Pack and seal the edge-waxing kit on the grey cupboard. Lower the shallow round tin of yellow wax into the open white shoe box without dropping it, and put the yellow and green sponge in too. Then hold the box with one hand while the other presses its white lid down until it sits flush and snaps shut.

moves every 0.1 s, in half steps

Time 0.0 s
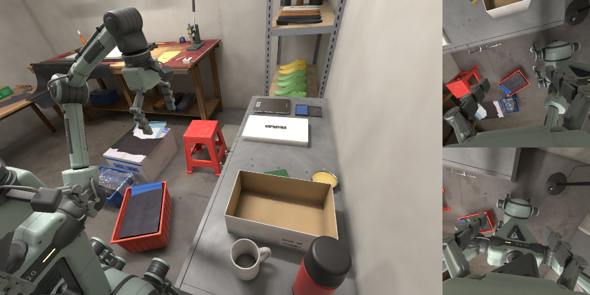C540 R421581286500600500469500405116e372544221 L449572369500600500469500405116e377551393

hold
L501500503
L502502508499498497500
L506504522498496496500
L508506537495492492500
L512510551493490489500
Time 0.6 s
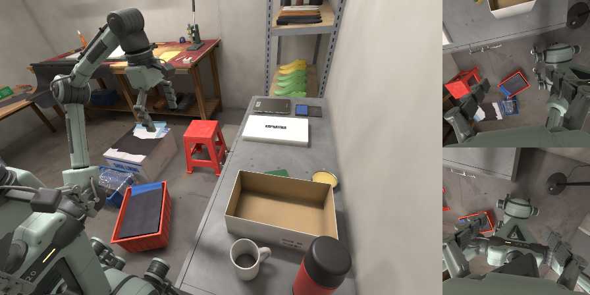C540 R421581286500600500470500405116e372544221 L450573374504600498473499404116e376553397

L514516564494488487500
L519524574492486486500
L525530584491484483500
L528540591490484482500
L534550592488484481500e494572561
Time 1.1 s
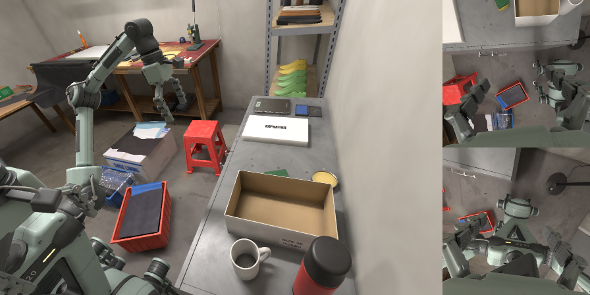C540 R421581286500600500470500405116e372544221 L456580395519598490486493401116e373566410

L541560592489482480500e500582563
L551570588491484481500e508588558
L559578577492486482500e518592552
L572586563491488483500e529596545
L582588546492490482500e539598537
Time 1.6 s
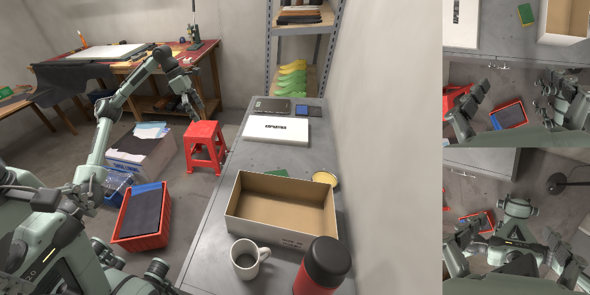C540 R421581286500600500470500405116e372544221 L471600418538591483497483402116e376591426

L590586528494492483500e549594527
L598578507496496484500e560590517
L605568487497500482500e563582507
L609558469499502481500e571572498
L607544452501504482500e573556490
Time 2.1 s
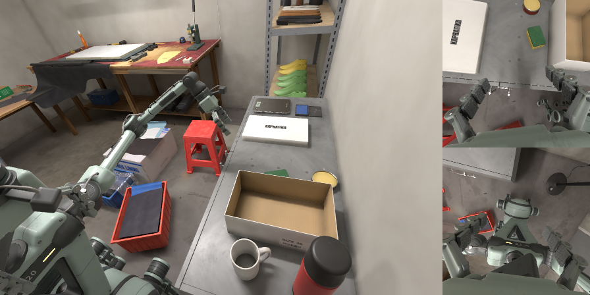C540 R421581286500600500470500405116e372544221 L498621418553582479496478403116e394615430

L601530439503506483500e575540484
L592518434504508486500e574532474
Re499498502 L583508433505508487500e567516472
L572500436506510490500e558502472
Re501498498 L563492440506510490500e550492474
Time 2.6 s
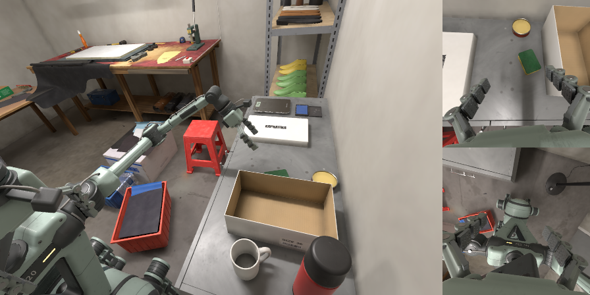C540 R421581286500600500470500405116e372544221 L523625401560576477485483403116e414622423

L553494445507508492500e540488475
L542488455508508495500e535484476
L536486463508506495500e528478480
L533484468508506495500e526480480
L527482474508504495500e522478483
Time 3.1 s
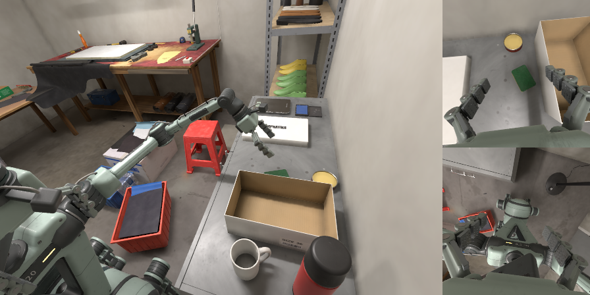C540 R421581286500600500469500405116e372545221 L535622388562575478477490403116e424617416

L522480478509504496500e513476487
L519478483508502495500e512478488
L515482486506502497500e512482488
L512486491506502497500e508484491
L509488493e503488495
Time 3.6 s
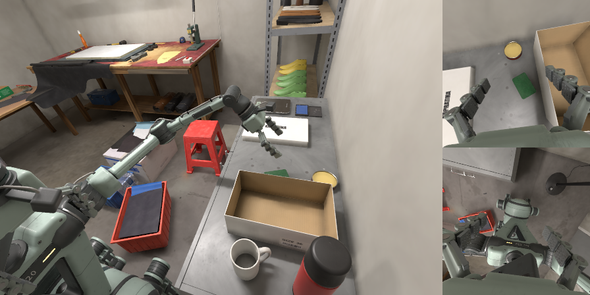C540 R422581286500600500469500405116e372544221 L540617384564575482475498403116e428611413

L505490496504500498500
L504494498
hold
hold
hold
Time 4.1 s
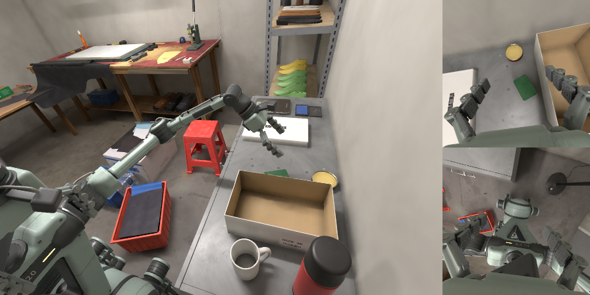C540 R421581286500600500470500405116e372544221 L541616383565574483475500403116e429610412

L514510496
L532520493
L551534488
L565546487499498497500
L573556487
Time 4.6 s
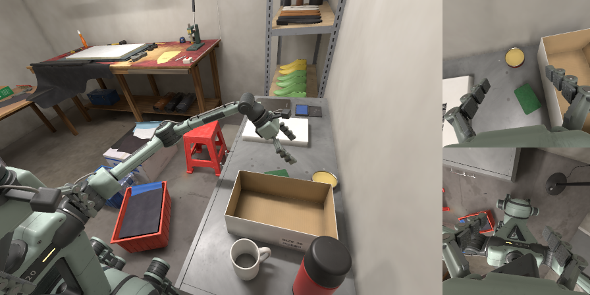C540 R421581286500600500470500405116e372544221 L554624381565574483475500403116e435611406

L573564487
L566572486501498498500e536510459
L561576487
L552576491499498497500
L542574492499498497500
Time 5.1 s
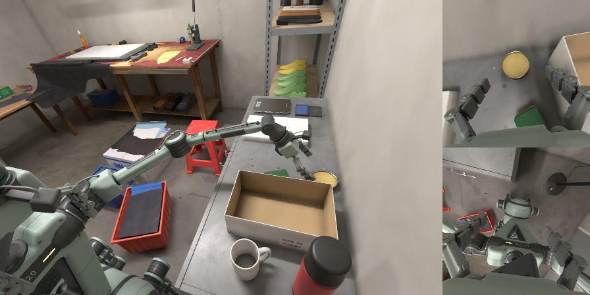C540 R421581286500600500470500405116e372544221 L569643378565574483476500403116e446615394

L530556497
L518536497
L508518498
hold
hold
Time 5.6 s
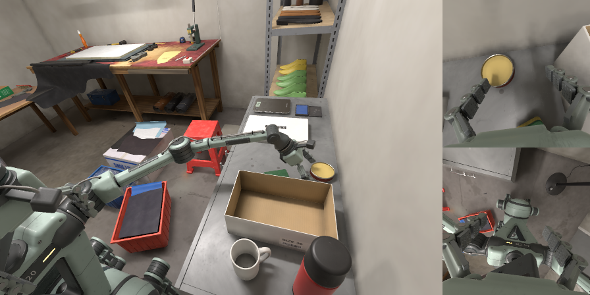C540 R421581286500600500470500405116e372544221 L574652377566573484476500403116e449619390

hold
hold
L503500515499496497500
L504502533498492492500
L508504553498488487500
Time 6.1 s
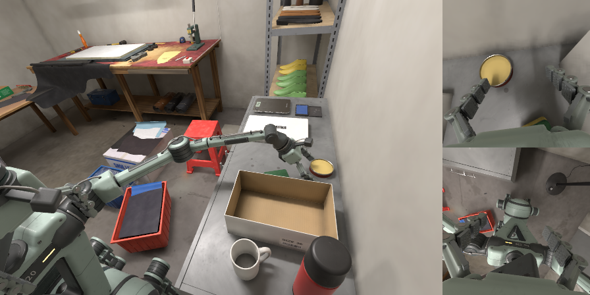C540 R421581286500600500470500405116e372544221 L574652382570570486481500402116e448619392

L513508565498484483500
L524516554497486485500
L534524534497492489500
L539528513499496495500
L536528502
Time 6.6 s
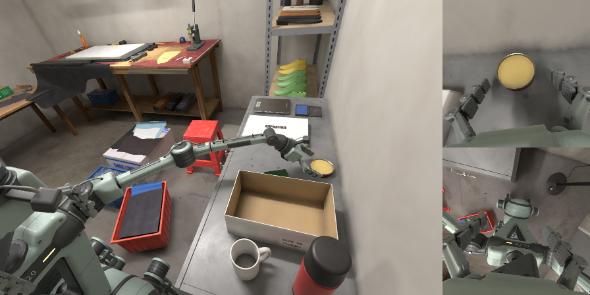C540 R421581286500600500470500405116e372544221 L582658392577563491489499401116e449624389

L528520496
L518514497
L508508498
hold
hold
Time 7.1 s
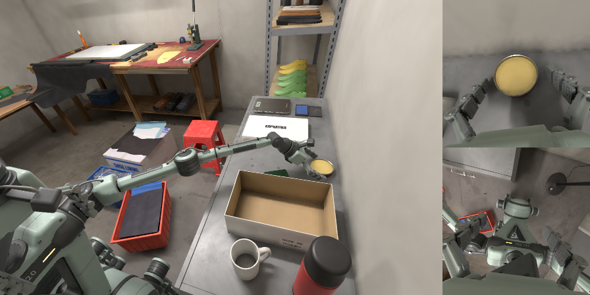C540 R421581286500600500470500405116e372544221 L585660392577563491489500401116e455624378

L501500498500500500460
L501500498500500500460
L501500498500500500460
L500500500500500500460
L500500500500500500460
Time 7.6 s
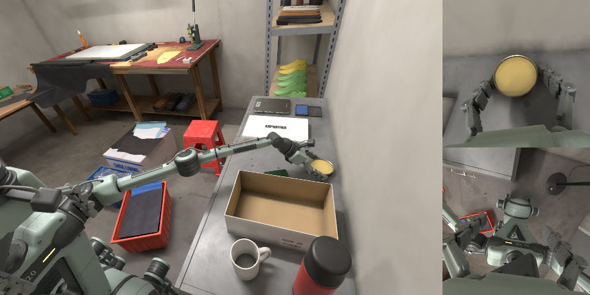C540 R421581286500600500470500405116e372544221 L586660391577563491489500401089e455624378

L500500500500500500460
L500500500500500500490
L500500500500500500490
L500500500502500501490
hold
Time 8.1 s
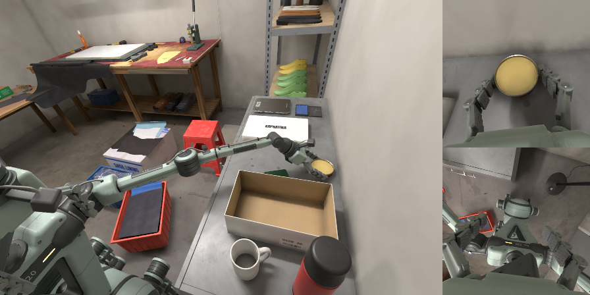C540 R421581286500600500470500405116e372544221 L586660391577563492489500401088e455624378

L500500500500500500500
hold
hold
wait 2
L496482500
L490462501
